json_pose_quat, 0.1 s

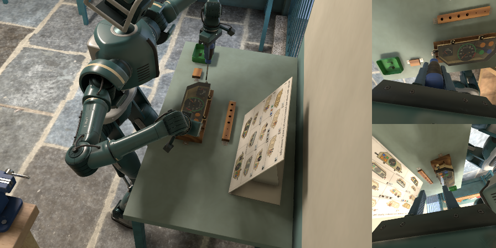R 384 -229 251, 0 67 -74, -100 1 1, 42. L 309 206 234, 1 0 -100, -22 -97 0, 29. Base. Camera 668 -1096 1256, -22 64 -74, 93 35 3
{"right": {"position": [0.384, -0.229, 0.251], "rotation": [0.252, -0.657, 0.664, 0.254], "gripper": 0.042}, "left": {"position": [0.309, 0.206, 0.234], "rotation": [0.000, 0.994, -0.113, 0.003], "gripper": 0.029}, "base": [0.000, 0.000, 0.000]}

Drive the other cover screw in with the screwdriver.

{"right": {"position": [0.384, -0.229, 0.250]}, "left": {"rotation": [0.000, 0.991, 0.131, 0.003], "gripper": 0.000}}
